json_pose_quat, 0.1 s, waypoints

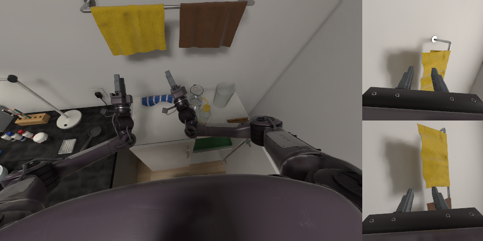R 614 -3 675, 77 34 54, -57 0 82, 41. L 614 221 675, 82 -1 57, -57 0 82, 39. Base. Camera 125 -7 1039, 54 -6 -84, -11 -99 0
{"right": {"position": [0.614, -0.003, 0.675], "rotation": [0.562, 0.215, 0.431, 0.673], "gripper": 0.041}, "left": {"position": [0.614, 0.221, 0.675], "rotation": [0.628, 0.330, 0.326, 0.625], "gripper": 0.039}, "base": [0.000, 0.000, 0.000]}

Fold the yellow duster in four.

{"right": {"rotation": [0.561, 0.216, 0.432, 0.672]}, "left": {"position": [0.615, 0.221, 0.674], "rotation": [0.626, 0.329, 0.330, 0.625]}}
